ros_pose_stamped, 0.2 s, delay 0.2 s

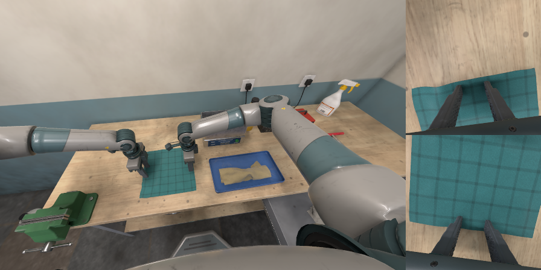R 514 6 915, -1 0 -100, 100 0 -1, 48. L 510 241 915, 0 0 -100, 100 0 0, 48. Base. Head -8 48. Camera 135 -9 1581, 66 -9 -75, -14 -99 0
right_pose: {position: {x: 0.5144, y: 0.0056, z: 0.9148}, orientation: {x: -0.706, y: -0.708, z: 0.001, w: 0.003}}
right_gripper: {position: 0.0481}
left_pose: {position: {x: 0.5100, y: 0.2412, z: 0.9152}, orientation: {x: 0.708, y: 0.707, z: 0.000, w: 0.003}}
left_gripper: {position: 0.0480}
base: {forward: 0.0000, left: 0.0000, turn_left: 0.000}
head: {pan: -0.140, tilt: 0.839}

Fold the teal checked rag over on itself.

right_pose: {position: {x: 0.5142, y: 0.0057, z: 0.9101}, orientation: {x: -0.706, y: -0.708, z: 0.001, w: 0.003}}
right_gripper: {position: 0.0410}
left_pose: {position: {x: 0.5098, y: 0.2411, z: 0.9112}, orientation: {x: 0.708, y: 0.707, z: 0.003, w: 0.000}}
left_gripper: {position: 0.0430}
